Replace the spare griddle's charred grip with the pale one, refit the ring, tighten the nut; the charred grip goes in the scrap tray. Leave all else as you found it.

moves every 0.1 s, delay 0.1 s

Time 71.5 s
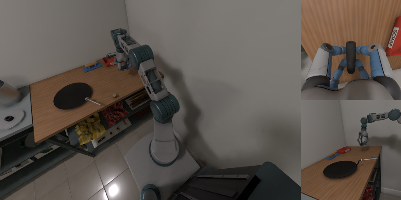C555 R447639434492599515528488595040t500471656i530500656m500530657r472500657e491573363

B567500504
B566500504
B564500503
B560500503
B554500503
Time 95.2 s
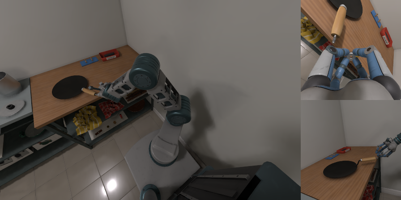C555 R417650379448559562574495567020t500481657i520500657m500520657r481500657e497561322

R497503486511495518500
R494504488511491517500
R493506490511487515500
R493507491510485514500
R493507492510485513500
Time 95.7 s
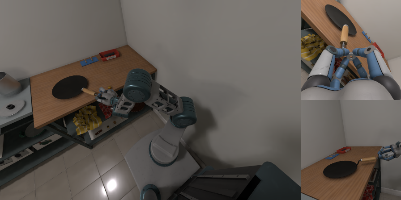C555 R414651372425527561564503577020t500481657i520500657m500520657r481500657e491572316

R493506494510486513500
R492506494509486512500
R494505496507489510500
R497503498505493507500
R498501499504496504500
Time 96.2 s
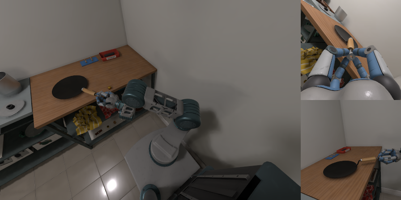C555 R410653368410503544544501590020t500481657i520500657m500520657r481500657e486589320

hold
R500501502
hold
hold
hold
R498500501
